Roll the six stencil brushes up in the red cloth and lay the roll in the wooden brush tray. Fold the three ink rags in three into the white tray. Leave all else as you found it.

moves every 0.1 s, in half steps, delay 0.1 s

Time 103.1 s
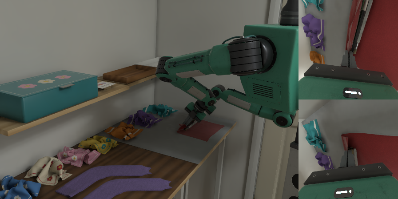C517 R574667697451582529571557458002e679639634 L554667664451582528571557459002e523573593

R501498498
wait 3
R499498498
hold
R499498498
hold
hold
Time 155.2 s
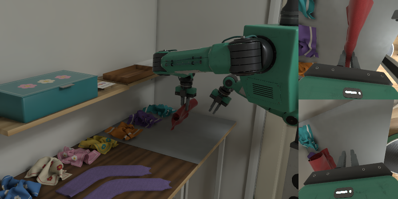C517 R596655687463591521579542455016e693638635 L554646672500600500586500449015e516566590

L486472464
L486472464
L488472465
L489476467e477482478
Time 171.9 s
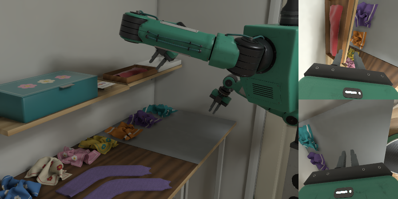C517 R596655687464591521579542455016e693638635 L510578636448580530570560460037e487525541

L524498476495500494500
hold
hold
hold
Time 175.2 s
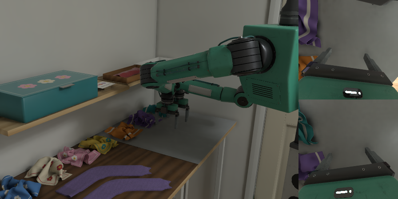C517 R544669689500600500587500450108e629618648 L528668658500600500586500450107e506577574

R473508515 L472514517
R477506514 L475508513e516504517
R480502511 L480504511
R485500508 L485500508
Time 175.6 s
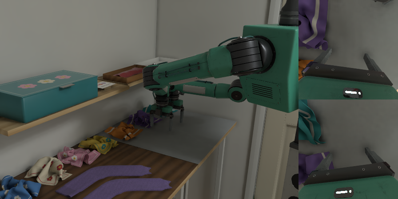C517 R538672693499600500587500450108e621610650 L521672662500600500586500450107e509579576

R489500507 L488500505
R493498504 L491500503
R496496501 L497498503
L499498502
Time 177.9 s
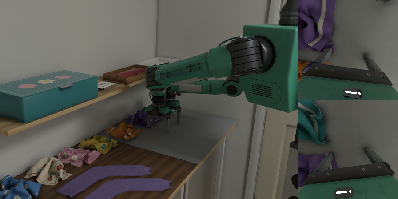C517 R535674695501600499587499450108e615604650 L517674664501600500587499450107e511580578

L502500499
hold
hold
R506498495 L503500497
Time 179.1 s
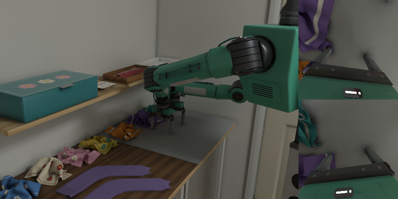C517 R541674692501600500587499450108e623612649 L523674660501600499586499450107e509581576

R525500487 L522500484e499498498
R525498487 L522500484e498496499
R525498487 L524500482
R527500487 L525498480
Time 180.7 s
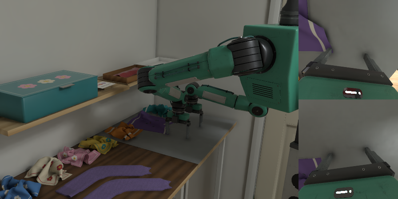C517 R566674683501600499587498450108e649630645 L543674642501600499586499450107e502580567

R512500495 L510498488
hold
hold
hold
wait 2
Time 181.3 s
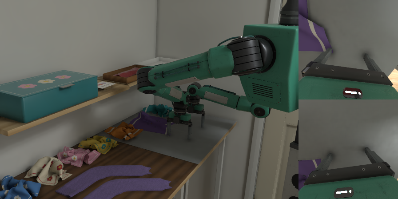C517 R568674682502600499587498450108e652631644 L545674640501600499586499450107e502580567

L502500501
R498498499
hold
R501498498 L501500498
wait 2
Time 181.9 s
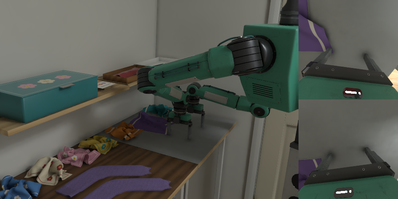C517 R568674682502600499587498450108e651631644 L545674640501600499586499450107e502580567

R500494500
R498490501
R493484502502500501500
R489482503501502502486
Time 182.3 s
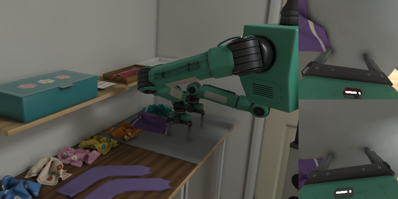C517 R567673682501600499587498450108e651630644 L545674640501600499586499450107e502580567

R479482506
R472484510502500501465
R464488514
R460494515500500500478
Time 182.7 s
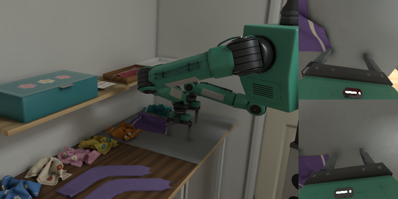C517 R561670685501600500586500449073e645627646 L545674640501600499586499450107e502580567

R456496516
R455496518500500500478
R455496518
R457496518501500502484
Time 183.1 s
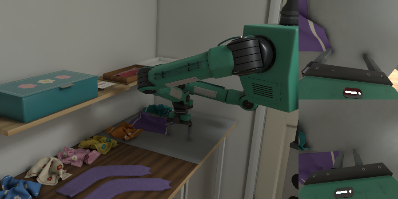C517 R551669689501600500586499449031e634620649 L545674640501600499586499450107e502580567

R460498515
R464502514500500500494
R469504512
R477506508
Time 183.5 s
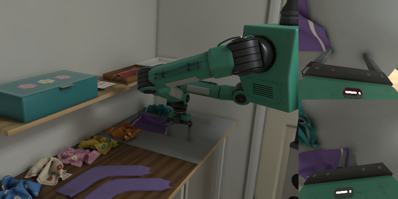C517 R543670692501600500586499449010e627615650 L545674640501600499586499450107e502580567

R486510504
R493510502
R498510501
R500508500
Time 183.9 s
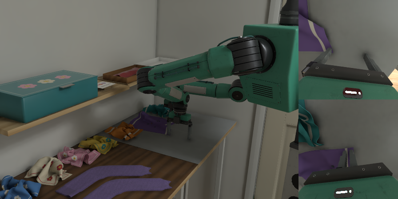C517 R540672693501600500586499449010e623611650 L545674640501600499586499450107e502580567

R502506499
R502504499
R502504499
hold
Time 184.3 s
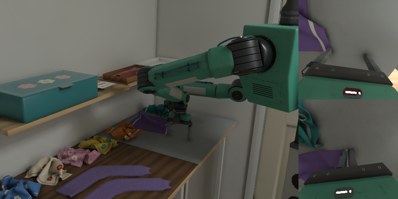C517 R540674693500600500586500449010e622611650 L545674640501600499586499450107e502580567

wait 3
R504500499
R506500500
R513500500
R516500501
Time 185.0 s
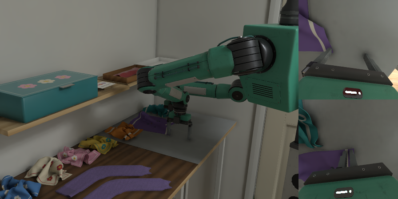C517 R541674693500600500586500449010e623612650 L545674640501600499586499450107e502580567

R520500504
R522500504
R522500503
R522500503502498501500
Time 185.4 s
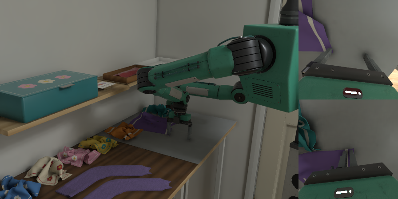C517 R544674694500600500586500449010e626614650 L545674640501600499586499450107e502580567

R522500503
R524500503500500500500
R522500503
R522500504e509508498
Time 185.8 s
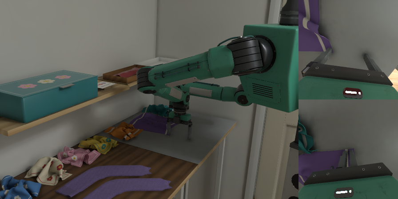C517 R549674695500600500587500450010e631617651 L545674640501600499586499450107e502580567

R522500504
R522500503
R520500502
R516500501
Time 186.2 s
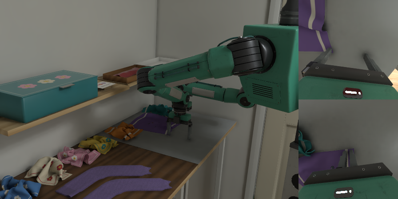C517 R553674696500600500587500450010e634619651 L545674640501600499586499450107e502580567

R512500502
R508500500
hold
hold
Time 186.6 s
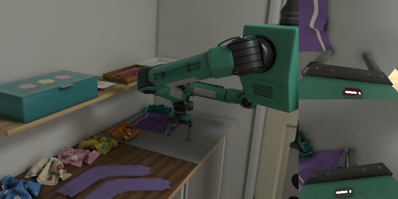C517 R555674696500600500587500450010e637620651 L545674640501600499586499450107e502580567

hold
R505500497 L503500497
R507500496 L506500495
R512500493 L509500492
R517500491 L514500490
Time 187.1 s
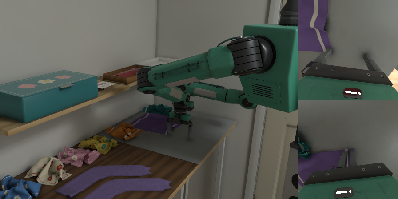C517 R556674696500600500587500450010e638621651 L545674640501600499586499450107e502580566

R521500487 L517502486
R523500486 L518502482
R525500487 L520502483499500498500
R525500487 L522502484
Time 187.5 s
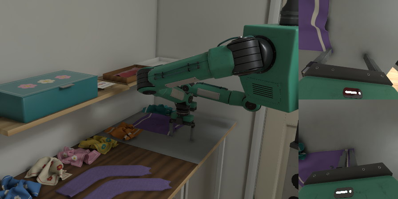C517 R560674694500600501587500450010e642624650 L548674637500600499586499450107e502580566

R525500487498500499500 L522502482
R527500485 L523502480
R527500485 L525502478
R527500485 L525502478e502502501
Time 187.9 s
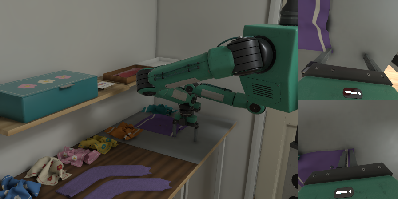C517 R566674691500600500587500450010e647627648 L552674634501600499586499450107e502581565

R526500485 L525504478e501500502
R527500485 L527502479
R528500483 L527502479
R528500483 L527502479
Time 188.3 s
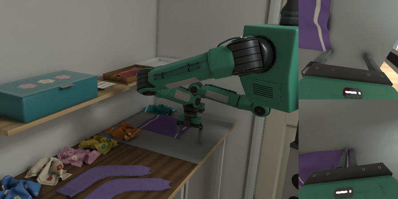C517 R572674688500600500587500450010e655631646 L558674629501600499586499450107e502581565

R528500483 L525502478
R527500485 L525502478
R523500486 L523502480
R520500489 L520502483
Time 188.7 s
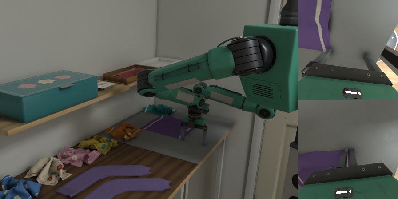C517 R577674685500600500587500450010e660633644 L563674625501600499586499450107e502583564

R515500492 L516502488
R510500495 L511502491
hold
R502500499
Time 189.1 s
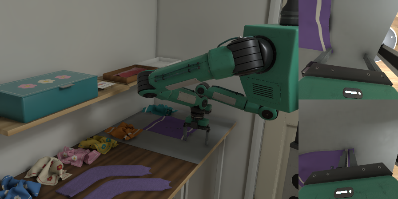C517 R580674684500600500587500450010e663634644 L565674624501600499586499450107e502583564

L503502497
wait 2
R502496499 L503498497
R500492500500500500504 L501494498
R498484501 L498486501500500500500
R494478500 L494480506502500501495
R490478499 L488480513
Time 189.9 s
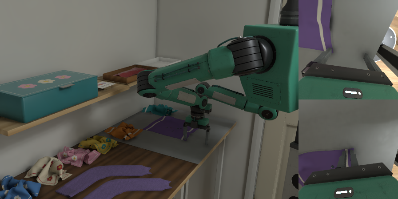C517 R580673684500600500587500450014e662633644 L565673624501600499586499450107e502583564

R484482499500500500510 L481484521500500500492
R479488500 L474490530
R475494499500500500508e469494499 L471494535500500500492
R473494500 L468496538
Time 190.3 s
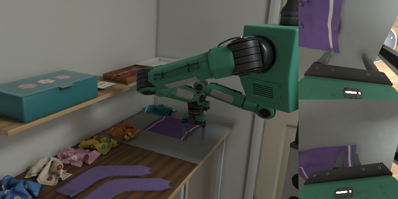C517 R575669684500600500587500450031e657632645 L560670630501600499586499450087e501580566

R473496500502500501509 L467496540500500500492e506488516
R473496500 L467496540
R473496500500500500508 L467496540502500501493
R473496500 L466496538
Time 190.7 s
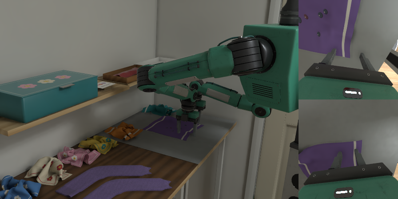C517 R569669684500600500587500450048e651630645 L552669639501600499586499450072e503578568

R473498498500500500507 L466496538500500500493
R473496500 L468498538
R475498501502500501504 L471500535500500500496
R479504502 L474504530
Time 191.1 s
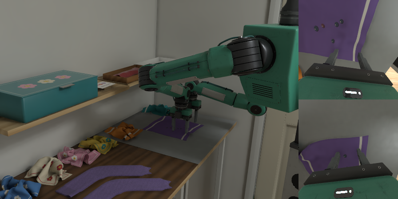C517 R563669685500600500587500450060e646628646 L545669648501600499586498450060e505578571

R483508501 L478508523
R489512501 L483512514
R493514502 L489516507e508506507
R496514501 L495514503e508504509
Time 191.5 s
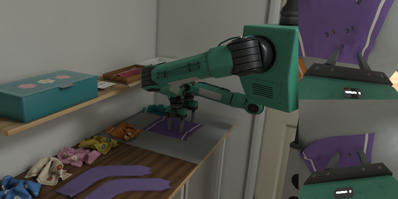C517 R559671685500600500587500450060e643627646 L541671652501600499586498450060e506579573

R498512501 L498512499
R500508500 L498510499
R501506498 L501508498
hold
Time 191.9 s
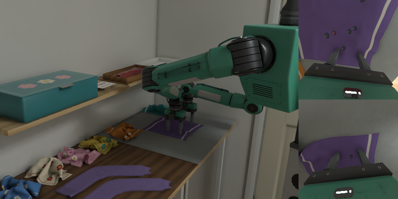C517 R559674686500600500587500450060e643627646 L539674653501600499586499450060e507580574

R501502498 L502504499
L502504499500500500500
hold
hold
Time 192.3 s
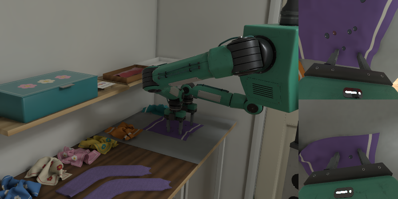C517 R559674686500600501587500450060e643627646 L540675653500600500587500450060e507580574

R502500501500500500492 L501504498500500500490
L501504498500500500490
L503504497499500498503
hold
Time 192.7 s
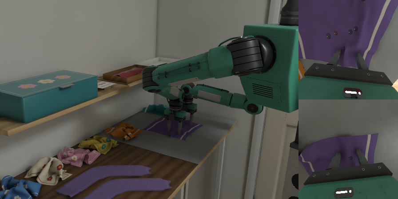C517 R559674686500600500587500450052e643627646 L539675653500600500587500450051e507581574

hold
R501500498500500500495 L501504498500500500492
hold
hold
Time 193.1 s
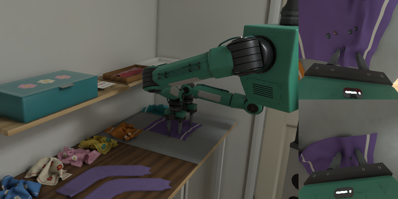C517 R559674686500600500587500450047e643627646 L539675653500600500587500450046e507581574

hold
R501500498498500499494 L501504496498500499495
hold
hold
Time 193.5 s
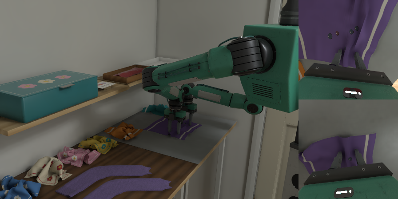C517 R558674686500600500587500450041e643626646 L539675653500600500587500450041e507581574

hold
R501500498500500500494 L503504497498500499493
hold
hold
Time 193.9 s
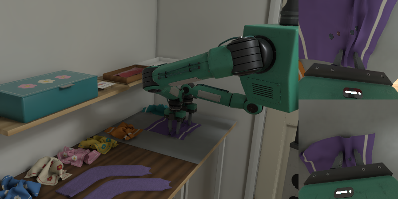C517 R558674686500600500587500450035e643627646 L539675653500600500587500450035e507581574

L503504497501500498500
R502500499500500500494 L503504497501500498495
hold
hold
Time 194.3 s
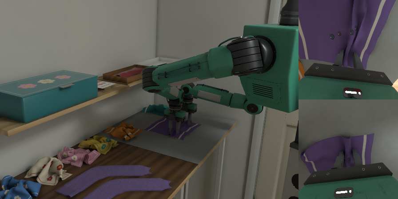C517 R558674686500600500587500450029e643627646 L539675653501600500587500450030e507581574

hold
R500500500501500498494 L503504497498500499493
hold
R501500498
hold
R501500498500500500495 L501504496500500500494
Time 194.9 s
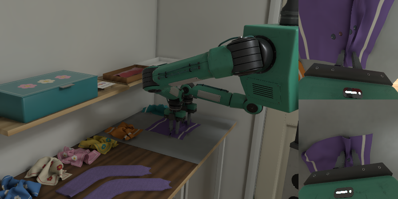C517 R558674686500600500586500450023e642626646 L539675653500600500587500450024e507581574

hold
hold
hold
R501500498500500500493 L501504496498500499493
hold
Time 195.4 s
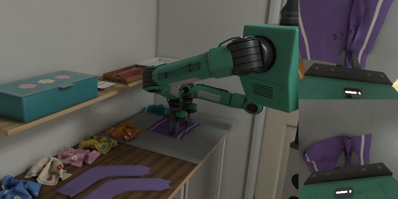C517 R558674686500600500586500450018e642626646 L539675653500600500587500450018e507581574

hold
hold
R501500498500498500497 L503504497500500500496
R501500498500498500497
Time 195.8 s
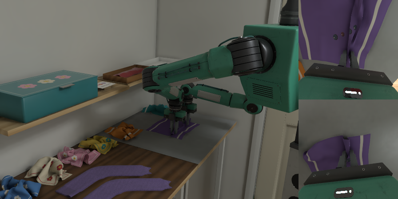C517 R558674686500600500587500450008e642626646 L539675653500600500587500450007e507581574

R502500499500500500500
hold
R501500498500500500495
hold
hold
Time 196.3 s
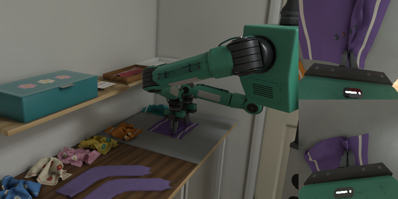C517 R558674686500600500587500450002e642626646 L539675653500600500587500450007e507581574

hold
hold
R500500500500500500490
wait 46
R501498498 L503502497
R500496500 L503500497
R500494500 L503496497498502499495
R500488500 L503492497
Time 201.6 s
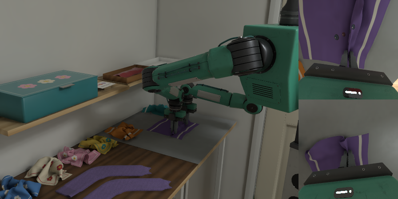C517 R558674686500600500587500450002e642626646 L539674653500600499586499450002e507581574

R498484499501500502500 L503486497502500501500
R498480499 L501480498
R498476499501502502500 L498474499501500502500
R498470501503502505500 L500470500503500505500
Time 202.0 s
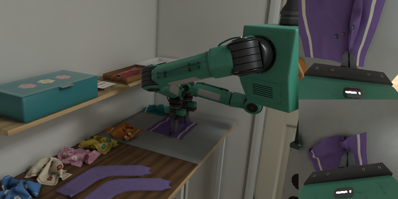C517 R558671686499600501587501450002e642626646 L539671653500600500586500450002e506579573

R498464501504500507500 L498464499504500507500
R498458501506500508500 L498458501504500507500
R497450503507500511500 L497452503505500510500e491466503
R496446507509498511500 L496446505509500513500
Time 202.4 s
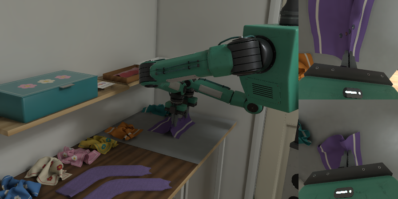C517 R557663687494600504586508450002e644626647 L539663653495600503586506450002e504575573

R495440509510498514500 L496440507510500516500
R493436508512500516500e506500502 L495436509512500516500
R495434509514500517500e506500502 L493432510512498516500
R493432508516498517500e506498506 L493432508511498518500
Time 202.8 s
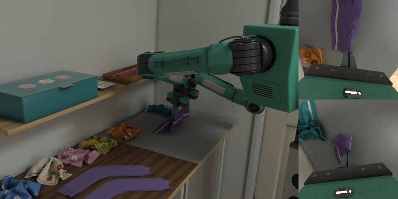C517 R555648689481597514585523452002e646627648 L537648656482598512585522451002e501564573

R495432511516498517500 L495432511513500519500
R495432511514500517500 L495432511514500517500
R495432511514500515500 L495432511512500516500
R493432510514500515500 L495432509512500516500e502460509
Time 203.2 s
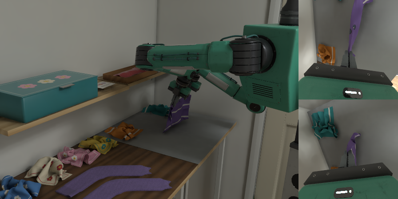C517 R554635691471593523582537455002e648626650 L536635658471593521581536454002e500557573

R494432513513498512500 L497432511510500514500e505458512
R498432514512498510500 L498432514509500511500
R501434517508500507500 L499434516508498509500
R501436517506500506500e483482520 L501436517506498506500
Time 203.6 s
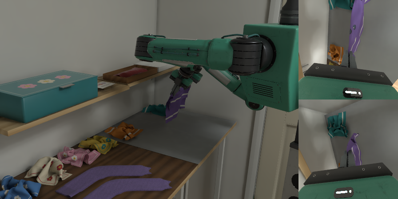C517 R553620694463587531578547460002e648623653 L535621661462588528577547457002e500548574

R501434517507498504500e481480521 L503434518505500506500
R501434517508498502500 L503434518505500504500
R502434520508500502500 L502434520505500504500
R503434518508500502500 L503436518505500504500e510464509
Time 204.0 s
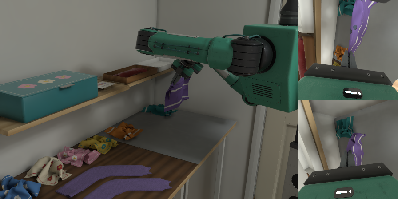C517 R553604699460584536577552464002e644617660 L535605666459586531576551460002e501540576

R503434518505498504500 L503434518505498504500
R503434518505498504500 L501434517505498504500
R501434517508500502500 L501436519505500504500
R501434517508500502500 L501434517505500504500
